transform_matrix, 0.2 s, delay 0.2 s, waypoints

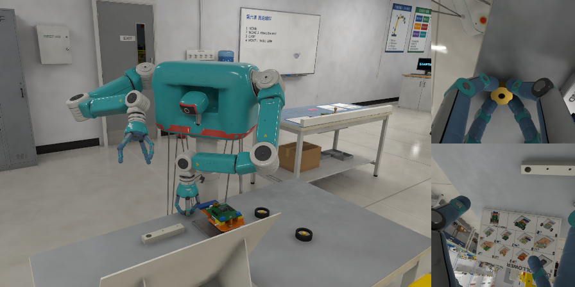R 429 -82 1118, 55 28 -79, -17 96 23, 96, tips 0 -55 123, 96 0 109, 0 55 123, -93 0 112. L 278 41 863, -1 1 -100, -49 87 1, 19, tips 0 14 123, 16 0 123, 0 -18 123, -17 0 123. Base. Camera 1285 545 1498, -89 -35 -30, -37 93 2
right matrix: -0.821 -0.167 0.546 0.429 -0.008 0.959 0.282 -0.082 -0.571 0.227 -0.789 1.118; gripper: 0.096; thumb: 0.000 -0.055 0.123; index: 0.096 0.000 0.109; middle: 0.000 0.055 0.123; ring: -0.093 0.000 0.112
left matrix: -0.873 -0.488 -0.006 0.278 -0.488 0.873 0.008 0.041 0.001 0.010 -1.000 0.863; gripper: 0.019; thumb: 0.000 0.014 0.123; index: 0.016 0.000 0.123; middle: 0.000 -0.018 0.123; ring: -0.017 0.000 0.123
base: 0.000 0.000 0.000

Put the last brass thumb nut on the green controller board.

right matrix: -0.822 -0.167 0.545 0.429 -0.013 0.961 0.275 -0.082 -0.569 0.219 -0.792 1.118; ring: -0.096 0.000 0.108
left matrix: -0.873 -0.488 -0.006 0.280 -0.488 0.873 0.008 0.044 0.001 0.010 -1.000 0.896; gripper: 0.004; thumb: 0.000 0.006 0.119; index: 0.003 0.000 0.117; middle: 0.000 -0.004 0.117; ring: -0.003 0.000 0.116
